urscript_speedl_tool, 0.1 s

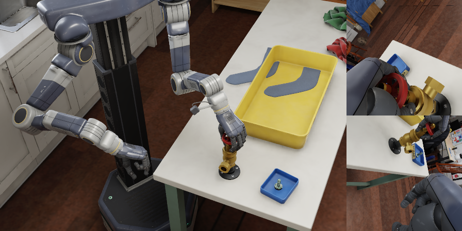R -201 1229 1065, 13 94 -32, 93 0 36, 15, tips 15 26 124, 15 68 126, 7 43 74, -10 40 66, -21 39 60. L 116 1260 1207, -1 100 1, -61 -1 79, 20, tips 17 -31 123, 21 -67 124, 4 -67 124, -13 -65 122, -28 -67 109. Base. Camera 1405, -5 67 74, 100 7 0

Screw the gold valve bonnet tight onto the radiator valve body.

speedl(in_tool([0.000, 0.000, 0.000, 0.00, 0.00, 0.00]), a=5) # right
rq_move(216) # right
set_thumb([0.000, 0.000, 0.000]) # right
set_index([0.000, 0.000, 0.000]) # right
set_middle([0.000, 0.000, 0.000]) # right
set_ring([0.000, 0.000, 0.000]) # right
set_little([0.000, 0.000, 0.000]) # right
speedl(in_tool([-0.006, 0.002, 0.001, 0.02, -0.02, 2.16]), a=5) # left
rq_move(242) # left
set_thumb([0.001, -0.015, -0.010]) # left
set_index([-0.004, 0.009, -0.005]) # left
set_middle([0.000, 0.000, 0.000]) # left
set_ring([0.000, 0.000, 0.000]) # left
set_little([0.000, 0.000, 0.000]) # left
set_base([0.000, 0.000, 0.00])
